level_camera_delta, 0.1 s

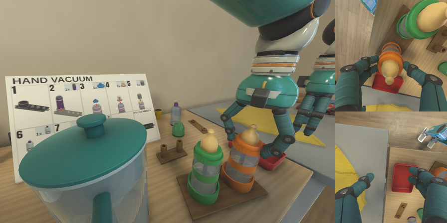R 399 150 295, 0 100 0, -79 0 -61, 76, tips 0 -47 146, 12 46 146, -12 46 147. L 183 155 216, 0 100 2, -70 -1 71, 49, tips 0 33 145, 12 -33 146, -12 -33 146. Base. Head -5 21. Camera 1065, 0 35 94, 100 0 0

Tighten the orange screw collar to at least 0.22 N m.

R500500500500500500501t500500500i500500500m500500500 L501506499499543502485t500465486i500529491m500529491 B500500500
